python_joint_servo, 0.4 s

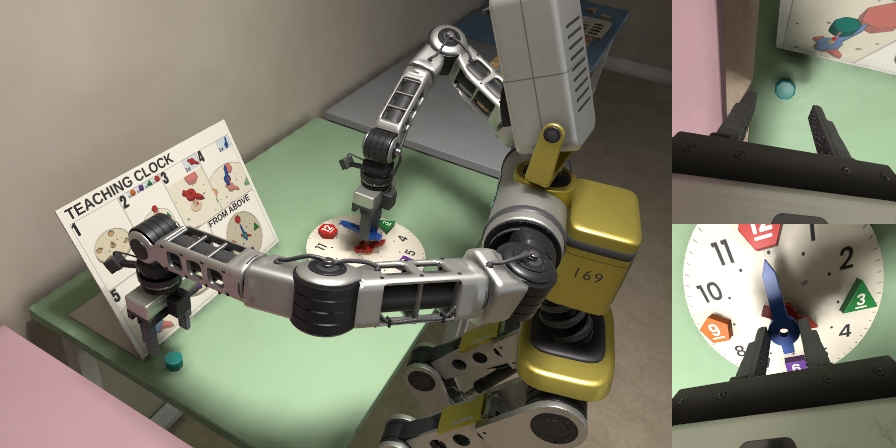R joints 118 26 -121 119 -75 63 93, 348 -80 77, 0 0 -100, -17 -99 0, 35. L joints 100 42 -111 56 -75 82 1, 565 364 82, 0 0 -100, -20 -98 0, 62. Torso joints 297. Base. Camera 117 924 845, 24 -77 -60, -93 -35 8
right.servo_j([2.054, 0.446, -2.108, 2.078, -1.306, 1.107, 1.619])
right.gripper.move(0.035)
left.servo_j([1.749, 0.727, -1.946, 0.985, -1.314, 1.436, 0.012])
left.gripper.move(0.062)
torso.move(0.297)
base.move(0.000, 0.000, 0.000)

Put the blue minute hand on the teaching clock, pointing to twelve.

right.servo_j([2.040, 0.443, -2.117, 2.072, -1.322, 1.098, 1.619])
right.gripper.move(0.029)
